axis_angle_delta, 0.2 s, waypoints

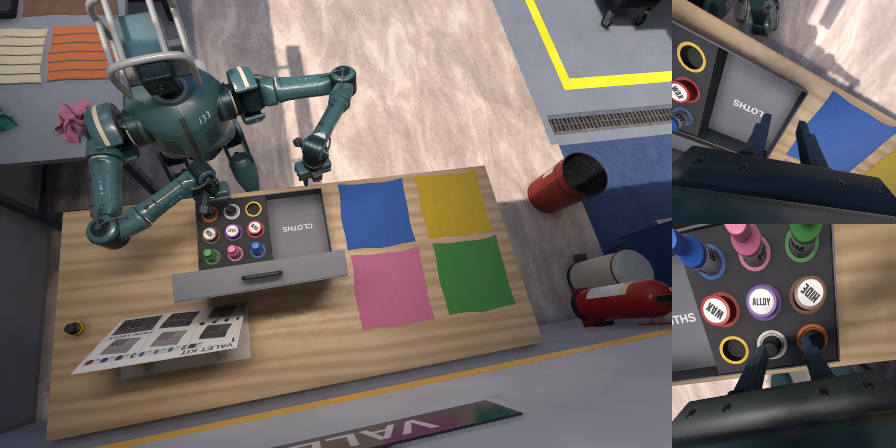R 315 -10 136, 17 -3 -98, -18 -98 0, 46. L 365 319 205, 2 -1 -100, 1 100 -1, 36. Base. Camera 829 85 1287, -25 22 -94, 41 91 10

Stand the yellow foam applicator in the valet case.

right position: 1.1 -4.7 0.7; rotation: 0.00 0.00 -1.00 1.9
left position: 0.0 0.0 0.0
base: 0.0 0.0 0.0
